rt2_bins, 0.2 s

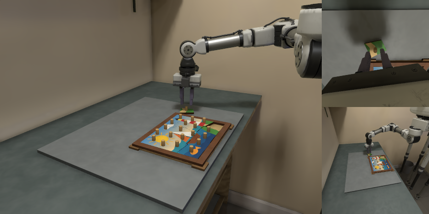R 677 -219 61, 0 0 -100, -98 -22 0, 28. Base. Camera 294 650 390, 48 -81 -35, -86 -50 -1

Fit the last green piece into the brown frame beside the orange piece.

0 128 128 124 128 128 128 190 128 128 128
